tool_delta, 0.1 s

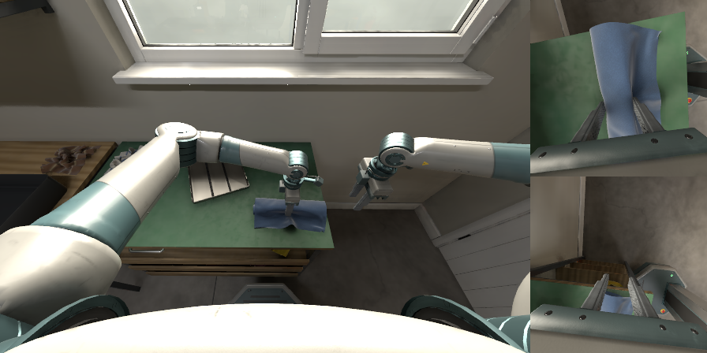R 336 577 332, 0 100 0, -3 0 -100, 46. L 95 667 361, 0 100 0, -5 0 -100, 62. Base. Head 0 52. Camera 688, 0 79 61, 100 0 0

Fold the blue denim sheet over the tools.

R500500500 L499496483500500500497 B500500500 E501500
